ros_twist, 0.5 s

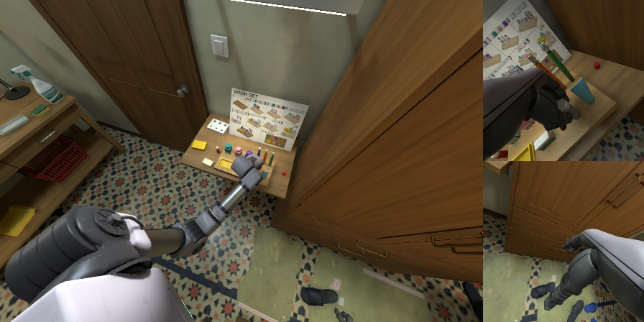R 270 -330 83, 0 0 -100, 100 0 0, 96, tips 15 -12 123, 26 105 124, 5 106 125, -16 106 122, -40 102 103. L 535 267 85, 2 -2 -100, -98 -18 -1, 19, tips 15 -29 124, 22 -63 125, 5 -63 125, -12 -43 56, -28 -40 51. Base. Head 45 60. Camera 207 47 856, 35 36 -87, 71 -70 0

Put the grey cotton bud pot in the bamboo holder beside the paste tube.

right_twist: {linear: {x: 0.000, y: 0.000, z: 0.000}, angular: {x: 0.00, y: 0.00, z: 0.00}}
right_gripper: {position: 0.096}
right_thumb: {thumb_x: 0.000, thumb_y: 0.000, thumb_z: 0.000}
right_index: {index_x: 0.000, index_y: 0.000, index_z: 0.000}
right_middle: {middle_x: 0.000, middle_y: 0.000, middle_z: 0.000}
right_ring: {ring_x: 0.000, ring_y: 0.000, ring_z: 0.000}
right_little: {little_x: 0.000, little_y: 0.000, little_z: 0.000}
left_twist: {linear: {x: 0.000, y: 0.000, z: -0.017}, angular: {x: 0.00, y: 0.00, z: 0.00}}
left_gripper: {position: 0.004}
left_thumb: {thumb_x: -0.001, thumb_y: 0.013, thumb_z: 0.004}
left_index: {index_x: 0.002, index_y: -0.008, index_z: 0.001}
left_middle: {middle_x: 0.000, middle_y: -0.006, middle_z: 0.002}
left_ring: {ring_x: 0.000, ring_y: 0.000, ring_z: 0.000}
left_little: {little_x: 0.000, little_y: 0.000, little_z: 0.000}
cmd_vel: {linear: {x: 0.000, y: 0.000}, angular: {z: 0.000}}
head: {pan: 0.00, tilt: 0.00}
